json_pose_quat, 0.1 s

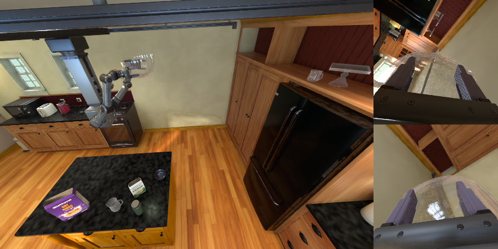R 610 -154 1067, 91 41 2, -15 38 -91, 75. L 611 158 1063, 91 -42 0, 16 35 92, 75. Base. Camera 1032 -1469 1367, 1 81 -59, 100 -5 -5
{"right": {"position": [0.610, -0.154, 1.067], "rotation": [0.667, -0.494, 0.496, -0.255], "gripper": 0.075}, "left": {"position": [0.611, 0.158, 1.063], "rotation": [0.658, 0.508, 0.493, 0.256], "gripper": 0.075}, "base": [0.000, 0.000, 0.000]}

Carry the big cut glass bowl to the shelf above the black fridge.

{"right": {"position": [0.606, -0.137, 1.071], "rotation": [0.675, -0.504, 0.482, -0.243], "gripper": 0.074}, "left": {"position": [0.607, 0.142, 1.072], "rotation": [0.677, 0.503, 0.481, 0.241], "gripper": 0.074}, "base": [0.010, 0.000, 0.001]}
